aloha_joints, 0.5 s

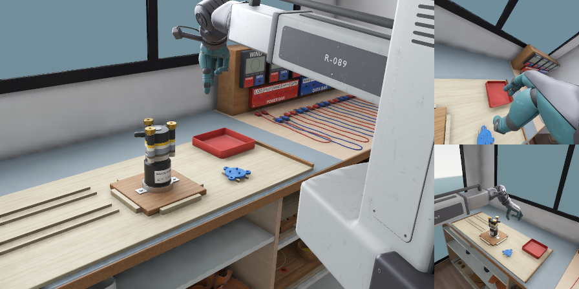R joints -19 95 111 -25 -67 43, 716 168 263, 0 0 -100, 94 -35 0, 57, tips 15 12 122, 24 85 123, 7 83 123, -9 31 78, -18 32 70. Torso joints 710. Base. Camera -399 533 572, 87 -31 -38, -32 -95 3
[-0.332, 1.660, 0.111, -0.431, -1.166, 0.756, 0.62, 0.015, 0.012, 0.122, 0.024, 0.085, 0.123, 0.007, 0.083, 0.123, -0.009, 0.031, 0.078, -0.018, 0.032, 0.070, 0.710, 0.000, 0.000, 0.000]

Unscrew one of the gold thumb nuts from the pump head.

[-0.552, 1.636, 0.188, -0.658, -1.632, 1.546, 0.37, 0.015, 0.023, 0.122, 0.024, 0.071, 0.123, 0.006, 0.071, 0.123, -0.009, 0.031, 0.078, -0.017, 0.032, 0.070, 0.710, 0.000, 0.000, 0.000]
